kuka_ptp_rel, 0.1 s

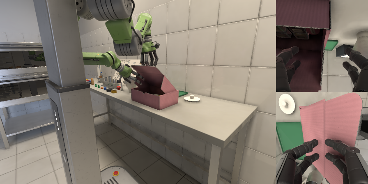R joints -34 -47 86 82 113 149 -29, 361 -36 236, 16 0 -99, -99 1 -16, 14, tips 18 -15 146, 18 14 147, -18 15 147, -18 -15 146. L joints -52 -67 47 108 -26 -69 -4, 352 99 138, 78 -1 -63, -1 100 -3, 104, tips 18 60 146, 18 -60 147, -18 -60 147, -18 59 147. Torso joints 786. Base. Camera -258 -660 315, 61 75 -26, 77 -64 -4

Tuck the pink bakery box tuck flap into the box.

R: PTP_REL {A1 0.04, A2 0.04, A3 -0.09, A4 0.03, A5 0.05, A6 -0.04, A7 0.00}
R: GRIP(14.0)
L: PTP_REL {A1 -4.74, A2 0.19, A3 -2.33, A4 3.30, A5 0.82, A6 -5.29, A7 4.50}
L: GRIP(104.0)
